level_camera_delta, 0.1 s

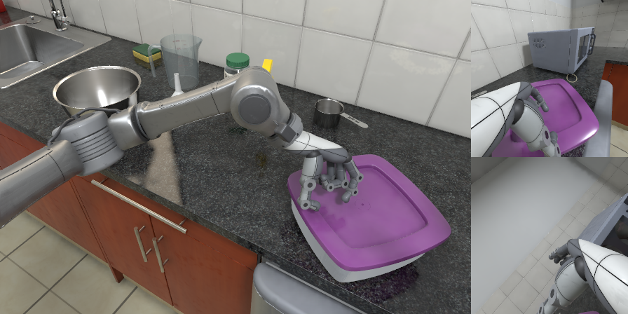R 283 206 190, -26 -4 96, 95 -19 25, 104, tips 9 -10 133, 25 112 135, 7 113 135, -11 113 131. L 172 459 391, 16 87 -46, -94 -1 -34, 27, tips 15 -21 122, 17 -81 123, 6 -47 80, -11 -43 71. Camera 1468, 0 66 75, 100 0 0

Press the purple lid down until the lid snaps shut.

R501500500500500500500 L537501513495501498499t500500500i500500500m500500500r500500500
